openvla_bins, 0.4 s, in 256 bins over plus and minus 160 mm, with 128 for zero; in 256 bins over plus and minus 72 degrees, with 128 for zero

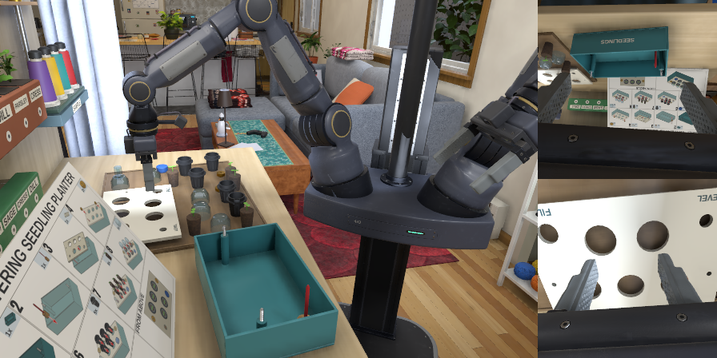R -293 3 940, -2 91 41, 31 39 -86, 60. L 315 -16 635, -69 68 25, 8 41 -91, 110. Base. Camera 1364, 2 -91 -41

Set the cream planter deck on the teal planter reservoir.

127 162 144 128 128 128 138 128 128 128 128 128 128 255 128 128 128
